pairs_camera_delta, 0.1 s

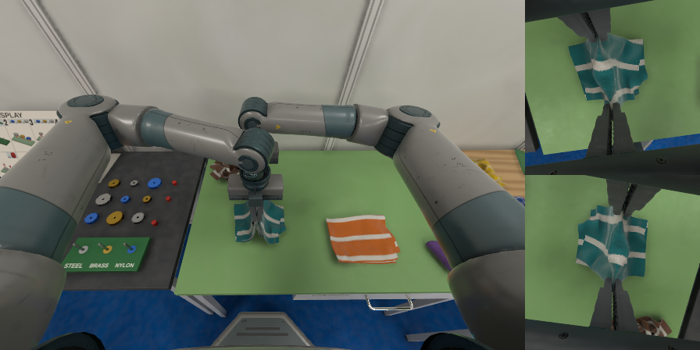R -20 30 661, 0 66 75, -100 1 -1, 4. L -16 123 577, 0 66 75, 100 0 0, 4. Base. Head 0 48. Camera 1466, 0 -67 -75

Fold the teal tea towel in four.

R: position x=+24 y=-19 z=-33 rotation rx=-0.2 ry=+0.1 rz=+0.0 grip=-2 | L: position x=+23 y=-19 z=-33 rotation rx=-0.1 ry=-0.1 rz=+0.1 grip=-3 | base forward=+0 left=+0 turn_left=+0.0
